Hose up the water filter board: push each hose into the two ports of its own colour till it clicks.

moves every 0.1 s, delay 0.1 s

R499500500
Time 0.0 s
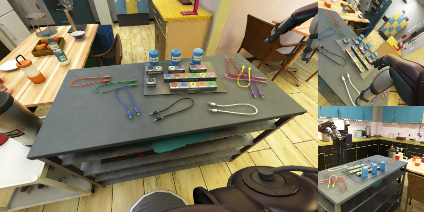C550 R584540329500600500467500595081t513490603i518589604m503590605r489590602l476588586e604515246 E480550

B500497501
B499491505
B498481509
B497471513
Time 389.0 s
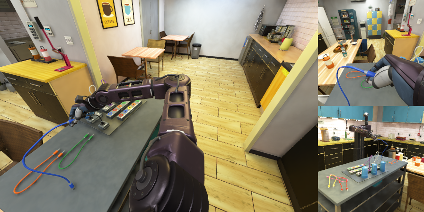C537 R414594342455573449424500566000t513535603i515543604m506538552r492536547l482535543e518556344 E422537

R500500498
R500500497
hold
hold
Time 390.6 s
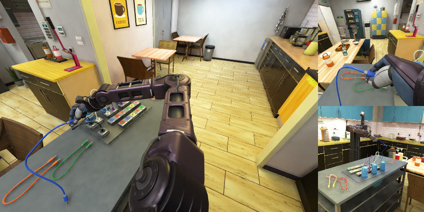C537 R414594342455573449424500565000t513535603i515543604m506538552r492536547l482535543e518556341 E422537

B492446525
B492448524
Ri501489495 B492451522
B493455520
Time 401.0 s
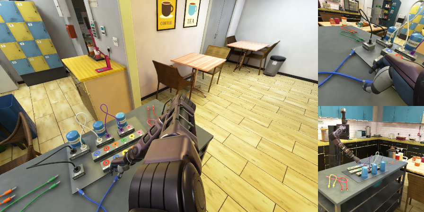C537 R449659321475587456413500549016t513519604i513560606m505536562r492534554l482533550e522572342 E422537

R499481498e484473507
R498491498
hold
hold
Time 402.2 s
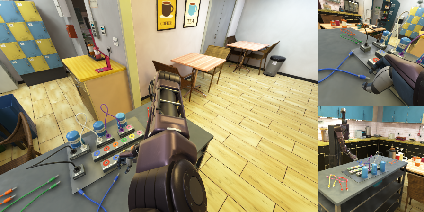C537 R461652325475587457413500549016t513519604i513560606m505536562r492534555l482533550e508553345 E422537

hold
R500500499
hold
B500501499
B502506492
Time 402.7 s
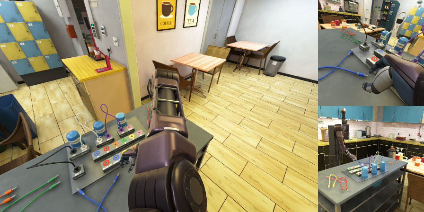C537 R463651325475587457413500549016t513519604i513560606m505536562r492534555l482533550e507551345 E422537

B507515479
B512525463
B516534450
B519541440
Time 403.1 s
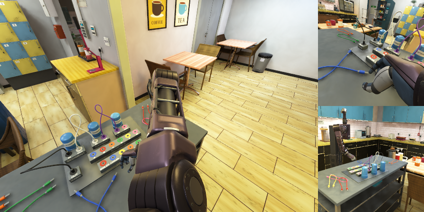C537 R463651325475587457413500549016t513519604i513560606m505536562r492534555l482533550e506550344 E422537

B522546433
B523547430
B523547429
B522544434
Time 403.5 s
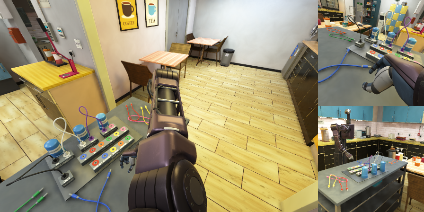C537 R463651325475587457413500549016t513519604i513560606m505536562r492534555l482533550e505551347 E422537

B520540440
B515533452
B511524465
B506514480
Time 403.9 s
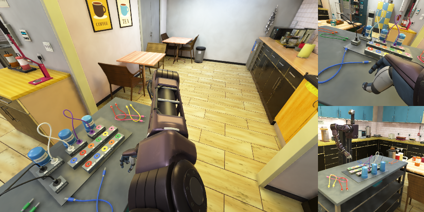C537 R463651326475587457413500549016t513519604i513560606m505536562r492534555l482533550e507551347 E422537

hold
hold
hold
hold
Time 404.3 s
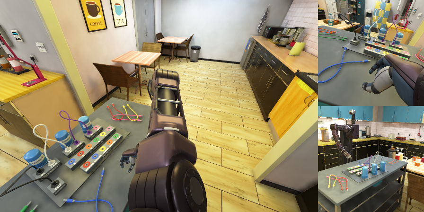C537 R463651326475587456413500549016t513519604i513560606m505536562r492534555l482533550e507551344 E422537

hold
hold
hold
hold
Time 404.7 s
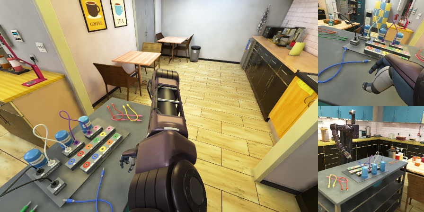C537 R463651325475587457413500549016t513519604i513560606m505536562r492534555l482533550e507551345 E422537

hold
hold
hold
R499500496500499500500
R498501490499496500500
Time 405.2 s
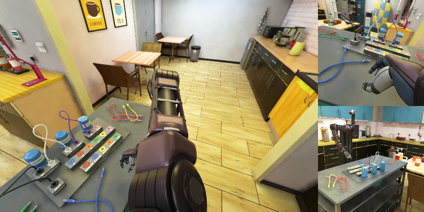C537 R463651325475587457413500549016t513519604i513560606m505536562r492534555l482533550e507551345 E422537

R497503479497491500500
R496504468497485500500e515514500
R495504460498480501500e519519500
R494503456500475502500e520523499
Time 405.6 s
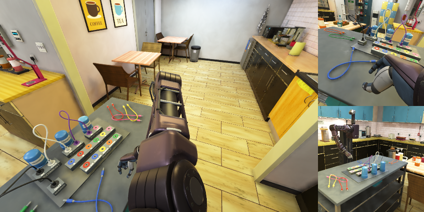C537 R462652317481585451407501538016t513519604i513559606m505536562r492534555l482533550e510554345 E422537

R493504457503472503500
R490505461509470505500
R485506469516470507500
R480505480522473508500e516540490
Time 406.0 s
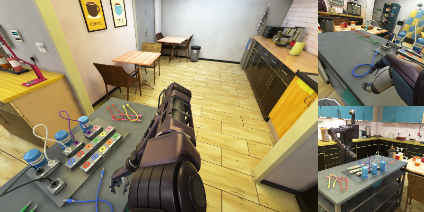C537 R458655299498589454400495493016t513519604i513559606m505536562r492534555l482533550e521570342 E422537

R473504494528478509500
R466501509533484510500
R462495523536492510500e504542483
R461488533536499509500e501541481
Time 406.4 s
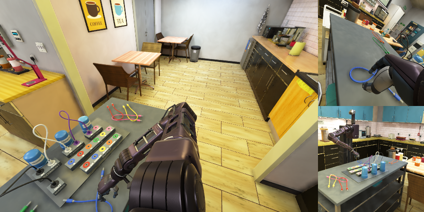C537 R448657299496599488407492464016t513519604i513559606m505536562r492534555l482533550e524584338 E422537

R465482538534506508500e498538481
R471477539530511507500e495533481
R479475537526514506500e494529482
R487477531520514504500e494523485
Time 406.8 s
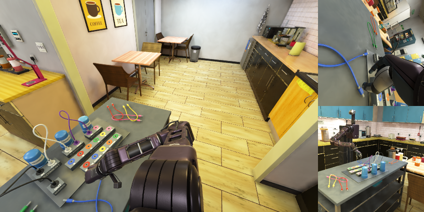C537 R433649316486592536405499467016t513519604i513559606m505536562r492534555l482533550e523600330 E422537

R493481524514512503500e495517488
R497487516509508502500e497511492
R499494507505504501500
hold
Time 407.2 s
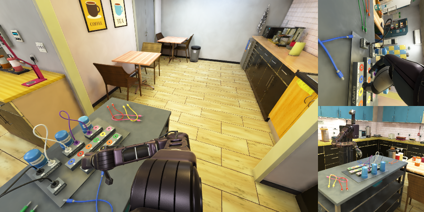C537 R430641328490582557401500484016t513519604i513559606m505536562r492534555l482533550e521608325 E422537

R500499499
hold
hold
R500512499
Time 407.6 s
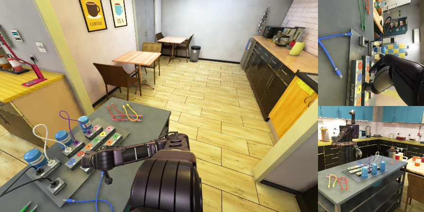C537 R430640329491580559401500485016t513519604i513559606m505536562r492534555l482533550e520608325 E422537

R500524499
R500533499
R499538499
R499535498
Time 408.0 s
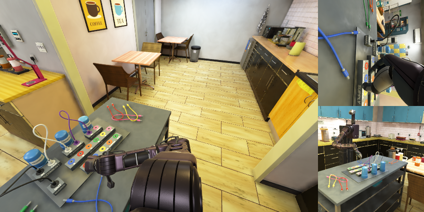C537 R430653329491581559401500485016t513519604i513559606m505536562r492534555l482533550e522613320 E422537

R500528498
R500519499
R500513499
R500507499
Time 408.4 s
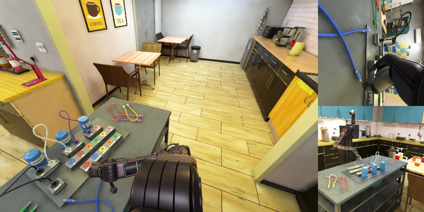C537 R430662329491580559401500485016t513519604i513559606m505536562r492534555l482533550e522616317 E422537

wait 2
R499499499
R499500499i500499500
R499503499502501500500t500507499i500492498m500500499
R499507498t500502500i500498500m500501500
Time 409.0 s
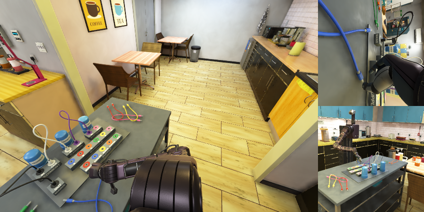C537 R430663328491580559401500485016t513519604i513559606m505536562r492534555l482533550e522617315 E422537

R498511497503502500500t501509498i501490497m500500499
R498514498503502500500t500498501i500502501m500500501
R499513498
R500510499
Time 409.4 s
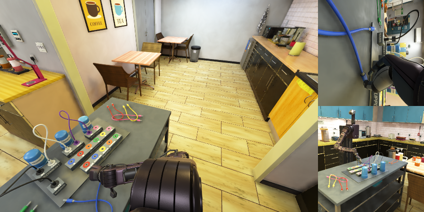C537 R429668328492578562401500487008t513524604i513554605m505536562r492534555l482533550e521621311 E422537

R500505499
R500502499
hold
Ri499501500
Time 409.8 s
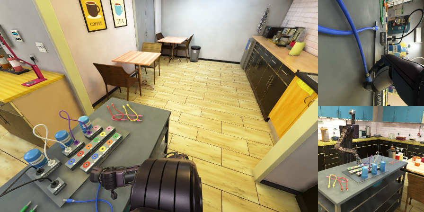C537 R429670328492578562401500487012t512522605i513556605m505536563r492534555l482533550e520621310 E422537

Rt500506500i500495500
hold
Ri501494500
Rt501506500i501493500
Rt500505500i501493500
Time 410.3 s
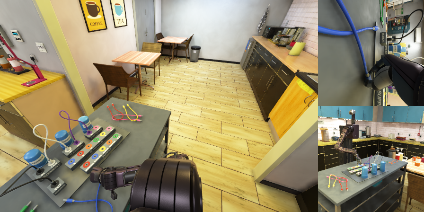C537 R429670328492578562401500487006t512527605i513553606m505536563r492534555l482533550e520621310 E422537

Rt500505500i501492500
Rt501507498i502490497m500500499
Rt502514494i503483493m500500497r500500498l501501498
Rt503520491i505478489
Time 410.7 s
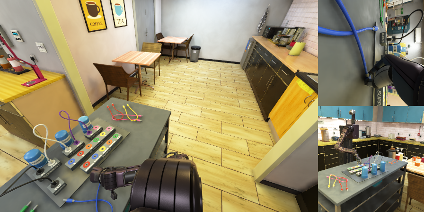C537 R429670328492578562401500487003t512529605i513551607m505536562r492534555l482533550e520621310 E422537

Ri504479490m500500497r500500498
R500500499t502521492i504478491m500500497r500500498l500500498
R500497499r500500498
R500492499m500500497r500500498l500500498
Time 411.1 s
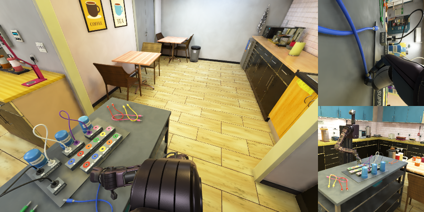C537 R429669328492578562401500487002t513529604i514550606m505537558r492534552l482533547e520621310 E422537

R500486499t502518494i503481493r500500498l500500498
R500484499t501512496i501487495m500500497r500500498
R500489499t501510497i499489496r500500498l500501498
Rt503510497i497488496m500500498r500500498
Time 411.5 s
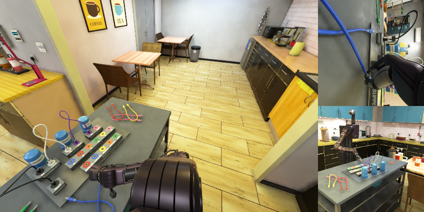C537 R429664328492578562401500487002t511529605i514550606m505537555r492534550l482534545e521619313 E422537

Rt504511497i501489496m500501498r500501498
Rl500501499
hold
hold
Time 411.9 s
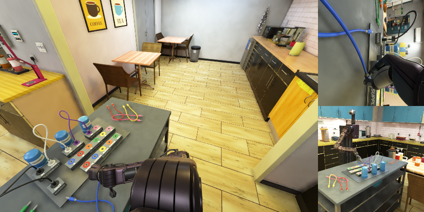C537 R429664328492578562401500487003t514528605i514550606m505538553r492535548l482535543e521619313 E422537

Rt501515495i502486495r499501499
Ri502485495
hold
R499497499
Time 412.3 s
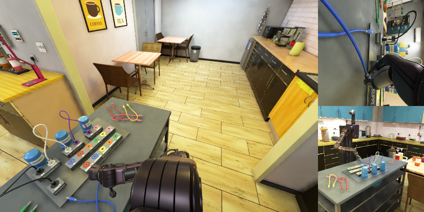C537 R429664328492578562401500487003t513529605i514550606m505538553r491536547l482535543e521619313 E422537

R498486499
R497475500499500500500
R496473501493502499500
R496476501486504499500
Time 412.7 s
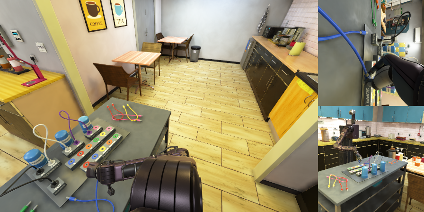C537 R428656328493581559401500488003t513528605i514550606m505538553r491536547l482535543e520617317 E422537

R496479501483505498500
R496480501482505498500
R496480502482505499500
R497481502482505499500
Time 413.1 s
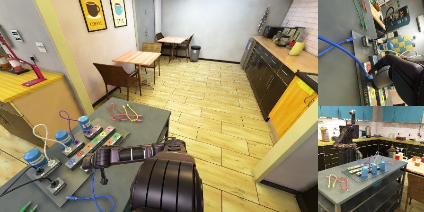C537 R427649328498592539400500495003t513529605i514550606m505538553r491536547l482535543e517613321 E422537

R497481501482505499500
R497481501481505500500
R497481502481505500500
R497481502482505500500
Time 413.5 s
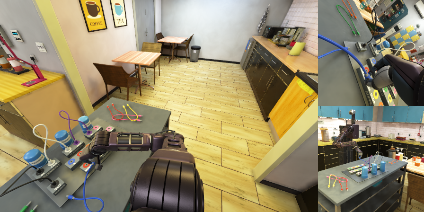C537 R426641328500599513400500502003t513529605i514550606m505538553r491536547l482535543e515608326 E422537

R497482502482505501500
R497482502481505501500e499487510
R497482502481505501500e501482513
R497482502482505502500
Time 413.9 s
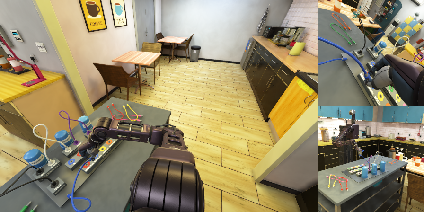C537 R425633329499599486400500510003t513529605i514550606m505538553r491536547l482535543e514604330 E422537

R497482501482505502500
R498483500482505502500
R498483501482505503500
R497483502482505503500
